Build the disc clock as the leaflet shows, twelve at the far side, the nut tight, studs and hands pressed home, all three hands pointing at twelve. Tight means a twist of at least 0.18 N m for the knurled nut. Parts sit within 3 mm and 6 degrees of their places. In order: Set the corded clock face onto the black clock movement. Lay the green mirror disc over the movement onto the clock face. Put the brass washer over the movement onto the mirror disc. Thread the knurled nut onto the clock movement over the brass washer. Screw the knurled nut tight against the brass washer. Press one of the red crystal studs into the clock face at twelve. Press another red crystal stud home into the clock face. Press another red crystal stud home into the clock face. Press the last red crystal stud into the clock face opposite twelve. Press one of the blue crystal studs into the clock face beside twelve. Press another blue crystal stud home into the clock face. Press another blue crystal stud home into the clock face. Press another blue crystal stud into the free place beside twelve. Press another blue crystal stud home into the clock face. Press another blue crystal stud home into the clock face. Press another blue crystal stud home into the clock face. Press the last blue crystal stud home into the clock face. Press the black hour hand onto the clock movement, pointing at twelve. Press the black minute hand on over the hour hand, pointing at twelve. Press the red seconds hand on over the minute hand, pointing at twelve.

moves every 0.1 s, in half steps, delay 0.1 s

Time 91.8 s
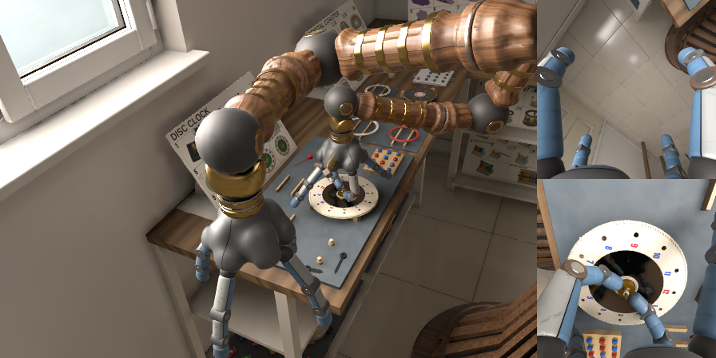C536 R526708506500600500468500595021t500480663i643500660m500520662r360500663e625667524 L477646371500600500548500588195t500610679i610500679m500390679r390500679e514592466

R502498499500502500500t500514490i492500506m500479484r506500504
R502498499500512500500i492500506r503500502
R503498501498522501500i492500505r501500500
R503498501498526501500i492500505
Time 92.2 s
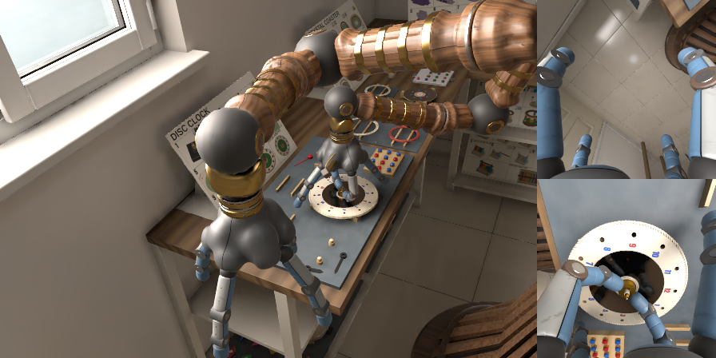C536 R526708506500600500476500597020t500480662i632500668m501520662r373500672e625667523 L477646371500600500548500588195t500610679i610500679m500390679r390500679e514592466

R502498499500528500500i492500505
R502498499503528501500i492500505m497479484r496500497
R500498500501526502500i491500505m496479484
R501498502500526500500e495498504
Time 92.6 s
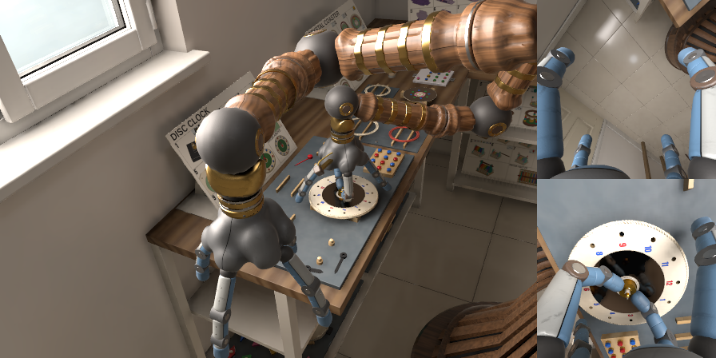C536 R526708506500600500494500600019t500481662i624500673m504520662r377500675e625668521 L477646371500600500548500588195t500610679i610500679m500390679r390500679e514592466

R501498502500528500500
R501498502500528500500i496500502m493479484
R501498502500528500500
R501500502500528500500
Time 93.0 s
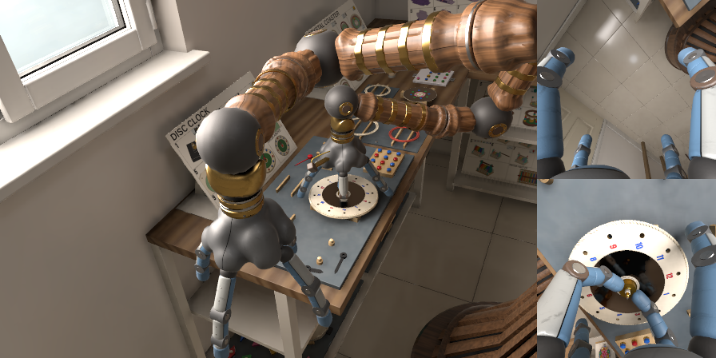C536 R527708506500600500514500599019t500481662i618500676m506520662r377500675e625668521 L477646371500600500548500588195t500610679i610500679m500390679r390500679e514592466

R501500502500528500500
R501500502501522502500i499500500m490479483
R503498501500492500500
Rt501513490m488478483
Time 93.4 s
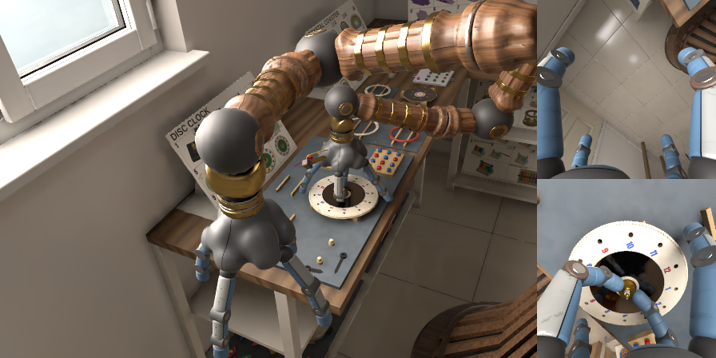C536 R526708506500600500528501596019t500481662i616500677m506520663r377500675e626668519 L477646371500600500548500588195t500610679i610500679m500390679r390500679e514592466

hold
hold
hold
R504500500500510500500
R504500500500518500500
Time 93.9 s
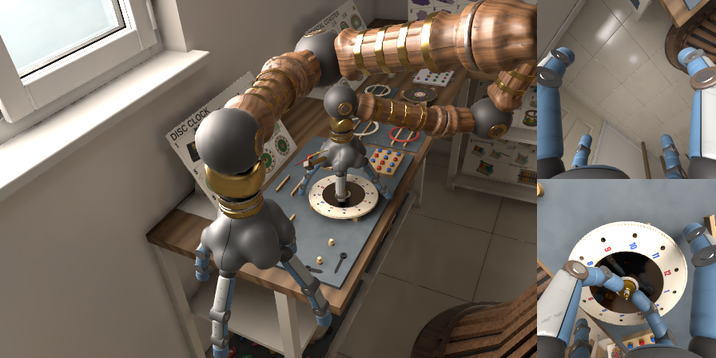C536 R526708506500600499522500598019t500481662i615500677m505520663r377500675e625668520 L477646371500600500548500588195t500610679i610500679m500390679r390500679e514592466

R504500500500520500500t501513490m488478482
R503500501500518500500
R503500501500512500500t501513490m485478482
Rt501513490
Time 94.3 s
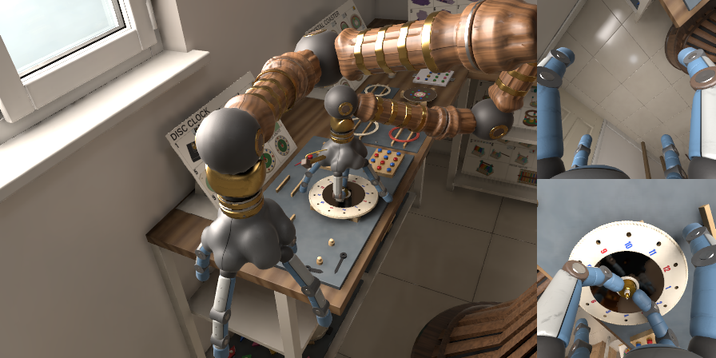C536 R526708506500600500534500594019t500481662i615500677m507520663r377500675e625668519 L477646371500600500548500588195t500610679i610500679m500390679r390500679e514592466

Rt501513490m484478482
Rt502513490
R503498501500500500500t502513490m484478482
Rt502513491
Rt502513490m484478481
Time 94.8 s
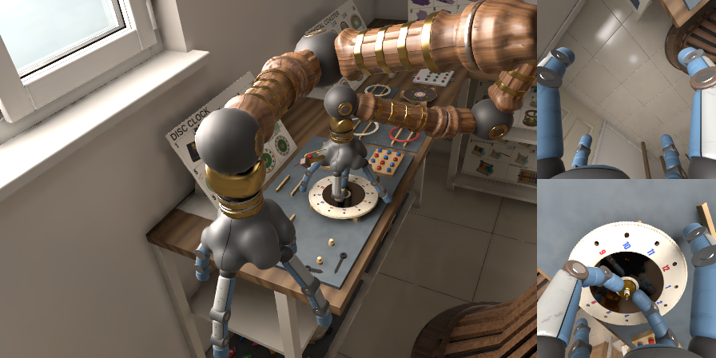C536 R526708506500600500534500594019t500481662i615500677m506520663r377500675e625668519 L477646371500600500548500588195t500610679i610500679m500390679r390500679e514592466

Rt502512490m484478481
Rt502511492m491479483r494500497
R506500500500496500500t501505497m497491494r498500499
R508500499500488500500t500499500m501500500r501500500
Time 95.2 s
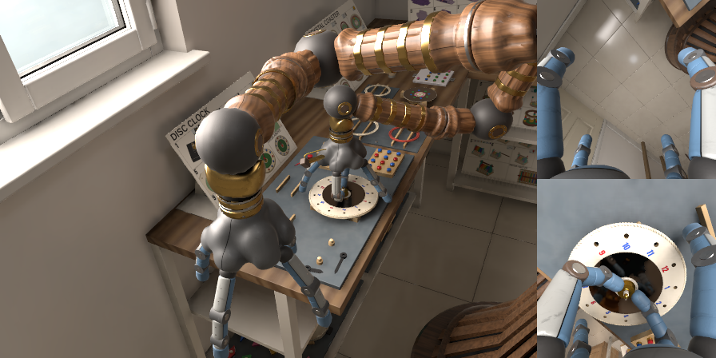C536 R526708506500600500534500594019t500481662i615500677m505520663r375500673e625668519 L477646371500600500548500588195t500610679i610500679m500390679r390500679e514592466

R508500499500488500500m500501500
Rt500498500m500502500r502500501
Rt500497500m499503500
Rt500495500i507500497m498505500r494500497
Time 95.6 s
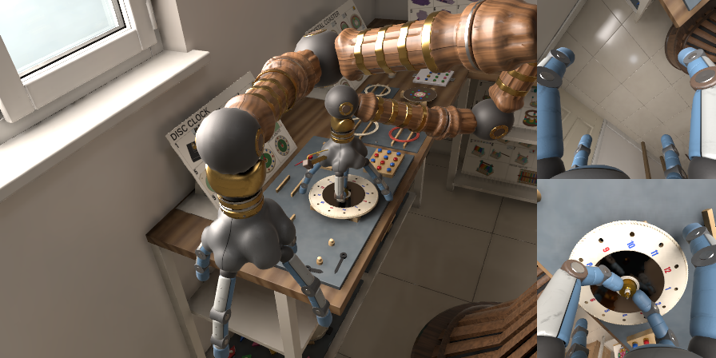C536 R527708506500600500528500596023t500479662i615500677m506522663r377500675e626668519 L477646371500600500548500588195t500610679i610500679m500390679r390500679e514592466

Rt500493501i517500491m496506500r486500491
Ri520500488m496505500r483500488
Ri519500487
Rt500502500i516500488m498498500r489500490
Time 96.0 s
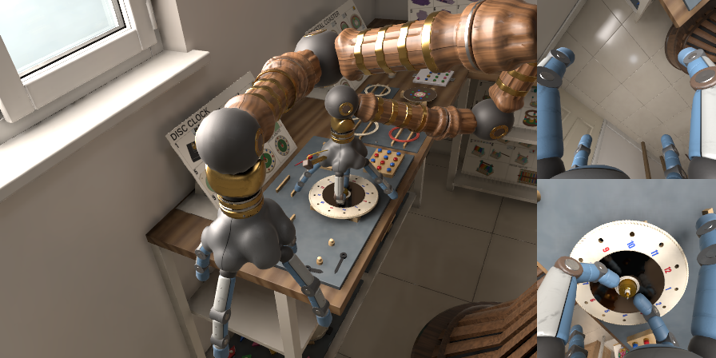C536 R526708506500600500528500596036t500472663i632500668m502527663r363500665e626668519 L477646371500600500548500588195t500610679i610500679m500390679r390500679e514592466

R503488501t500506500m499495500
R503474501m499495500r495500495
R506474504t500505500i502500498m500495500
R510480509500496500500t500500499m500499499e496496517
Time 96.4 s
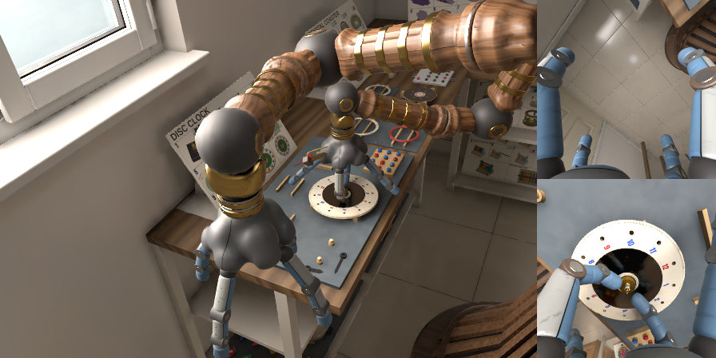C536 R527705506500600500528500596026t500478663i645500658m500523663r359500662e625668519 L477646371500600500548500588195t500610679i610500679m500390679r390500679e514592466

R513482510t500502498i499500501m500496497r496500496e498490542
R514484514500496500500t500503500i501500500m500497500r495500495e499486561
R517486515500494500500t500502500i499500501m500497499r495500496e501486560
R528492521499492498500t500503499i496500503m500496498r498500498e515490548
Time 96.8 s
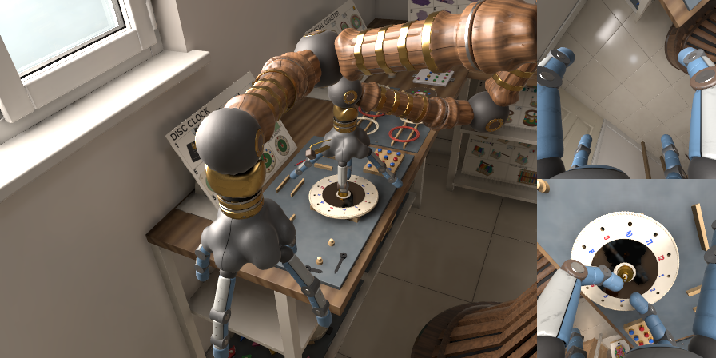C536 R529702509499600500525500597020t500480662i646500657m500520662r360500663e625666526 L477646371500600500548500588195t500610679i610500679m500390679r390500679e514592466

R539496534499488498500t500499501i500500499m500501501r495500495e531494539
R548498543497486499500t500501500i502500498m500499500r496500497e542498535
R550498544497486499500t500503498i502500498m500496498r498500498e545498531
R551498546500484500500t500501500i506500495m500500501r495500495e545494536
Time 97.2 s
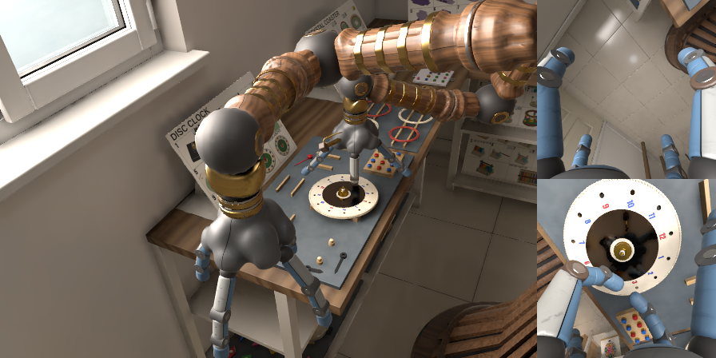C536 R537701516499600500516501599017t500481662i640500663m500518662r358500661e632666534 L477646371500600500548500588195t500610679i610500679m500390679r390500679e514592466

R552500548502484499500t500499501i505500496e545484557
R552500550501484497500e546472583
R556502553499482498500i503500497e550458598
R562510557499480498500e561458587
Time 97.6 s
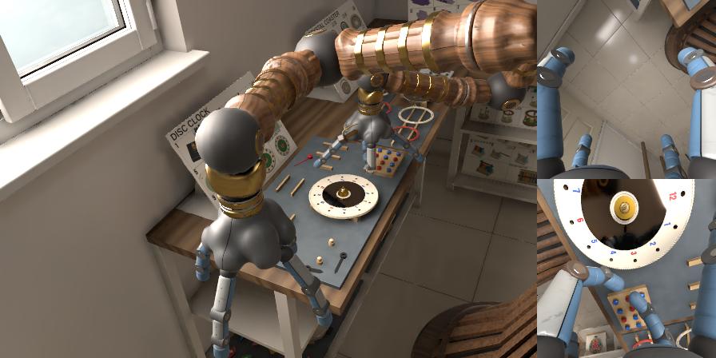C536 R548701527499600501503500600017t500481662i644500659m500518663r355500658e644663546 L477646371500600500548500588195t500610679i610500679m500390679r390500679e514592466

R560518553499482498500e562464563
R537526533497490499500e538470547
R513530512e510474537
R501518502499500498500e496486521
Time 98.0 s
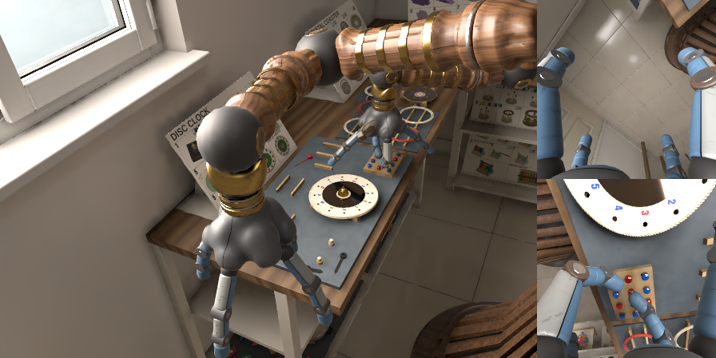C536 R558706536499600500493500600017t500481663i646500658m500518663r354500657e657655561 L478646371500600500548500588195t500610679i610500679m500390679r390500679e514592466

R499504498
hold
hold
hold
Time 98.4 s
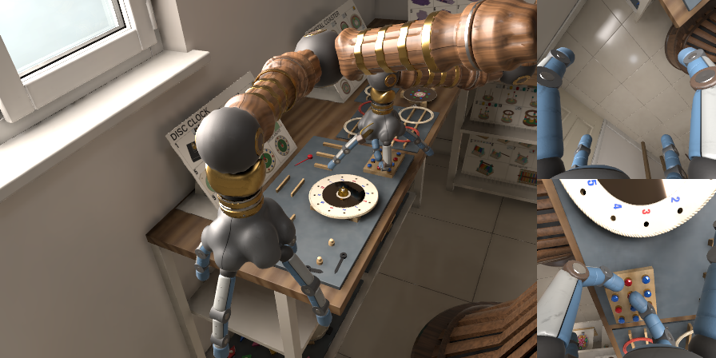C536 R557707536500600500493500600018t500481663i646500658m500518663r354500657e657653564 L477646371500600500548500588195t500610679i610500679m500390679r390500679e514592466

R500508500
R496518501502498499500
R498518501
R499512498
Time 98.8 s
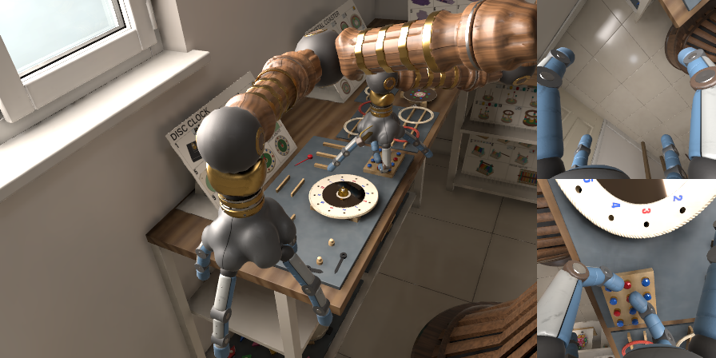C536 R557710536501600500492500600018t500481663i646500658m500518663r354500657e656653564 L477646371500600500548500588195t500610679i610500679m500390679r390500679e514592466

hold
hold
Rt500502500m500498500
Rt500505500m500495500
hold
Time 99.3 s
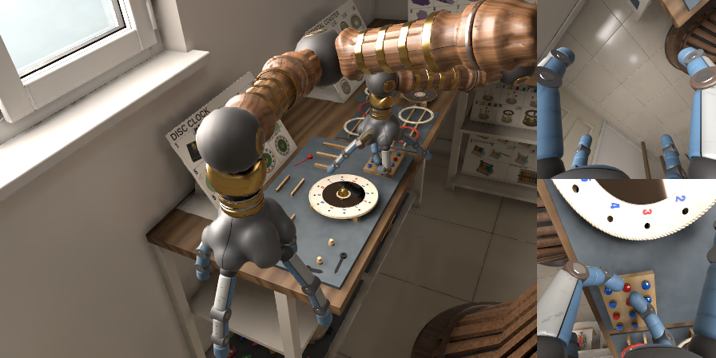C536 R557711536500600500492500600017t500482663i646500658m500518663r354500657e656653563 L477646371500600500548500588195t500610679i610500679m500390679r390500679e514592466

Rt500505500m500495500
Rt500505500m500495500
Rt500502500m500498500
Rt500501498i499500501m500497497r501500501
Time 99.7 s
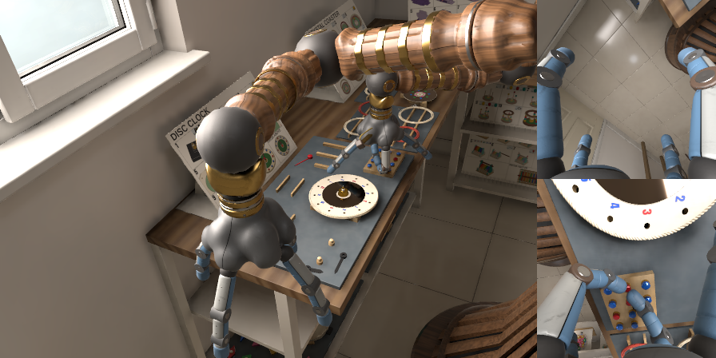C536 R557711536500600500492500600007t500487663i646500658m500514664r354500657e656653563 L477646371500600500548500588195t500610679i610500679m500390679r390500679e514592466

Rt500503496i494500505m500494494r504500504
Rt500505495i492500506m500492493r508500506
Rt500505496i492500506r508500506
Ri492500506r508500506
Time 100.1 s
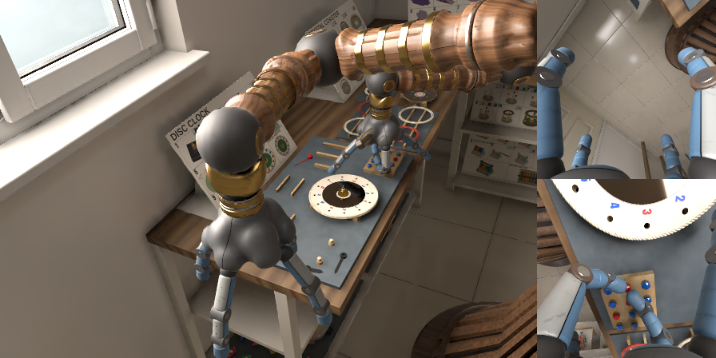C536 R557711536500600500492500600007t500487663i641500662m500513663r358500661e656653563 L477646371500600500548500588195t500610679i610500679m500390679r390500679e514592466

Ri492500505r508500506
Ri492500505r508500505
Ri492500505r508500505
Ri492500505r508500505
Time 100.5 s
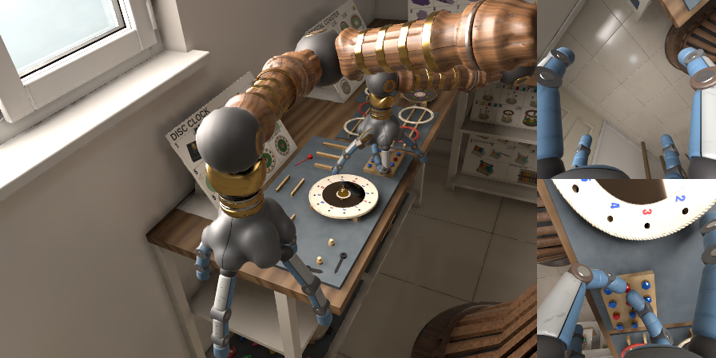C536 R557711536500600500492500600007t500487663i631500668m500513663r368500668e656653563 L477646371500600500548500588195t500610679i610500679m500390679r390500679e514592466

Ri492500504r508500505
Ri492500504m501492495r508500504
Ri493500504r509500504
hold
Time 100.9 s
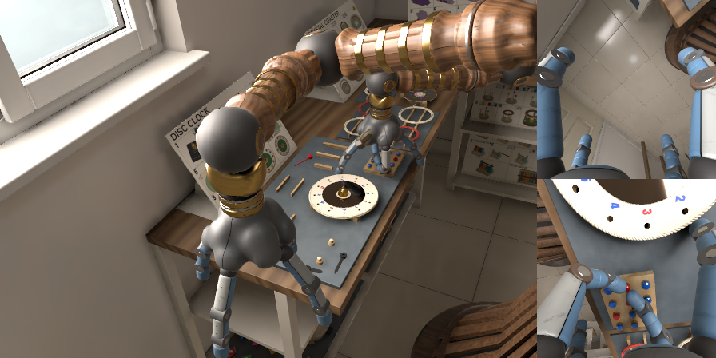C536 R557711536500600500492500600007t500487663i621500674m500513663r378500674e656653563 L477646371500600500548500588195t500610679i610500679m500390679r390500679e514592466

Ri496500502r504500502
hold
R501492497
R501480497
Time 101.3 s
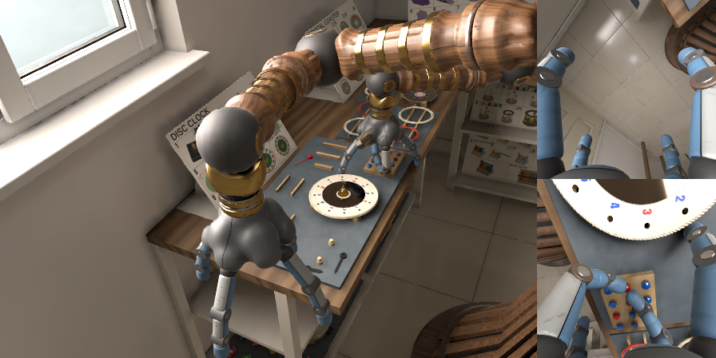C536 R557711536500600500492500600007t500487663i616500677m500513663r384500676e656653563 L477646371500600500548500588195t500610679i610500679m500390679r390500679e514592466

R502464499e489486522
R502446499e480462551
R487450494500488500500e457444571
R459472484500468500500e431448560
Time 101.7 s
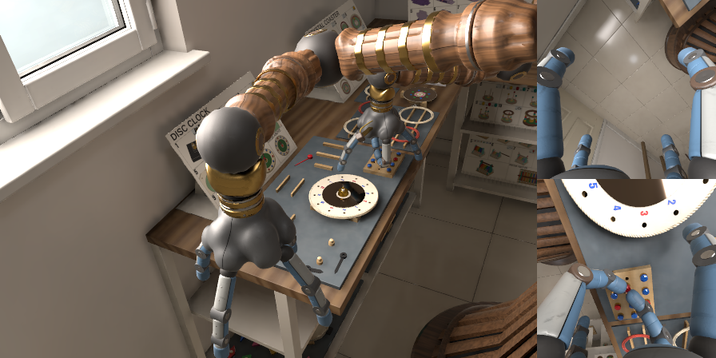C536 R557704536500600501492500600007t500487663i615500677m500513663r384500677e654650569 L477646371500600500548500588195t500610679i610500679m500390679r390500679e514592466

R441492476498456501500e416462538
R428500471498446501500e406466525
R413504466500434500500e391460518
R403506462500426500500e379454510
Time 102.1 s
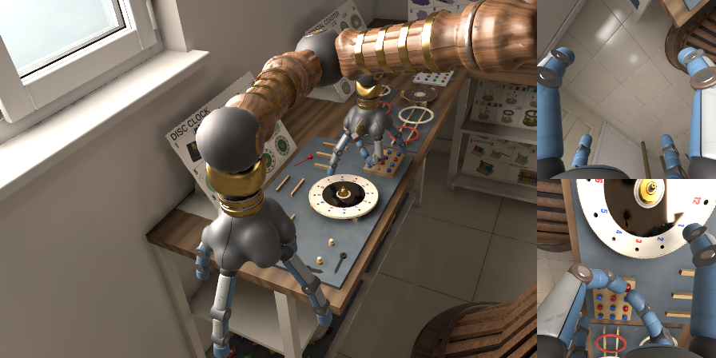C536 R543701530501600500456500590007t500487663i615500677m500513663r384500677e630637579 L477646371500600500548500588195t500610679i610500679m500390679r390500679e514592466

R399508459499422503500e378450502
R400508461499422503500e386450494
R406506465499426503500
R422504471499438503500e420476474
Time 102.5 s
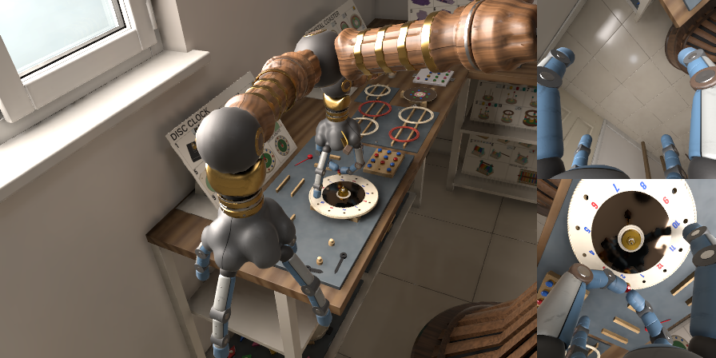C536 R523702523501600501417501556007t500487663i615500677m500513663r384500677e610629579 L477646371500600500548500588195t500610679i610500679m500390679r390500679e514592466

R446504479499458503500
R470502489499476503500
R490500497499490503500
hold
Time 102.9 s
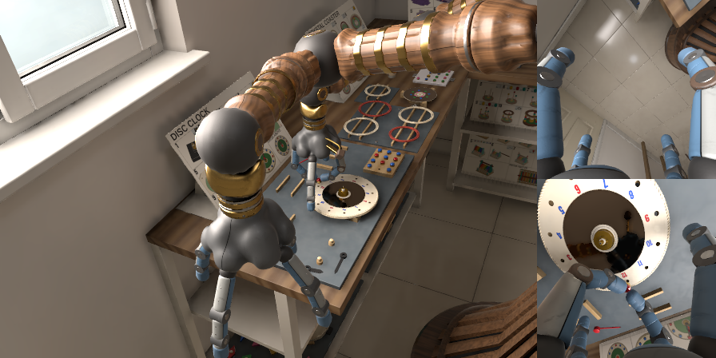C536 R510703517501600500403501525007t500487663i615500677m500513663r384500677e597624574 L477646371500600500548500588195t500610679i610500679m500390679r390500679e514592466

R503500501501500502500m502492494
hold
R502502499
R503508501
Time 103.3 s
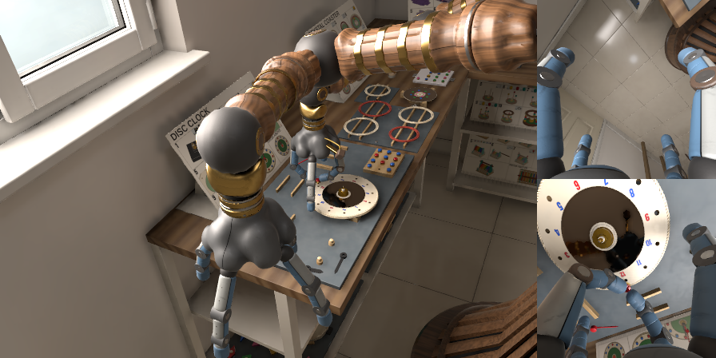C536 R510704518500600500403500524007t500487663i615500677m500513663r384500677e597624574 L477646371500600500548500588195t500610679i610500679m500390679r390500679e514592466

R504514500
R504512499
R502506499
hold
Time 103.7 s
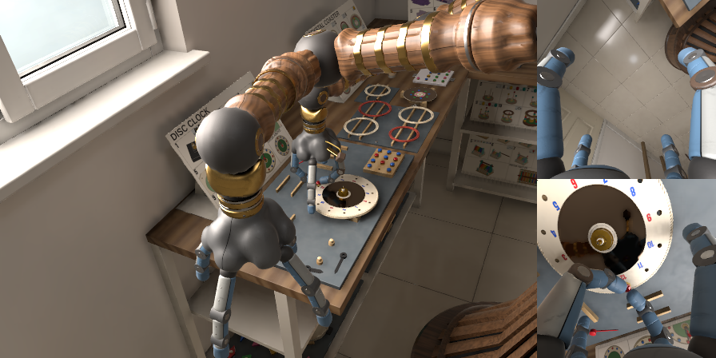C536 R510706517500600500403500524007t500487663i615500677m501513663r384500677e597626573 L477646371500600500548500588195t500610679i610500679m500390679r390500679e514592466

hold
hold
R502506499
R502512499
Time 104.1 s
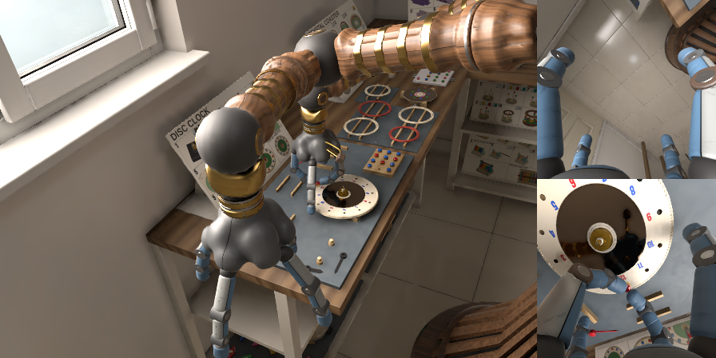C536 R510706518500600500403500524007t500487663i615500677m501513663r384500677e597626573 L477646371500600500548500588195t500610679i610500679m500390679r390500679e514592466

R502512499
R503512501
hold
hold
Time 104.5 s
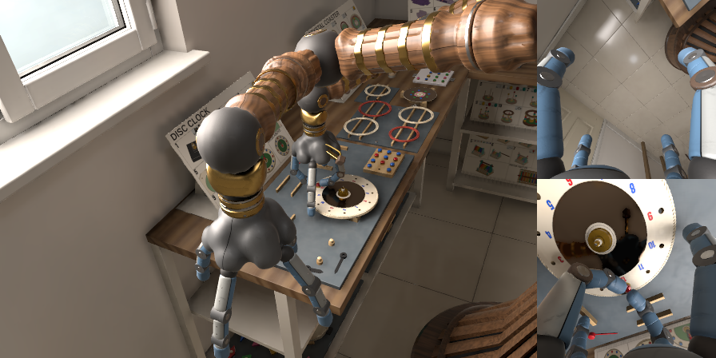C536 R510708518500600500403500524007t500486662i615500677m501513662r384500677e598626573 L477646371500600500548500588195t500610679i610500679m500390679r390500679e514592466

hold
R502504499t500503499m500496498
R502498499t500501500m500499500
R502496499t500499500m500501500
R502492499t500498500m500502500
R504482499t500497500m500503500
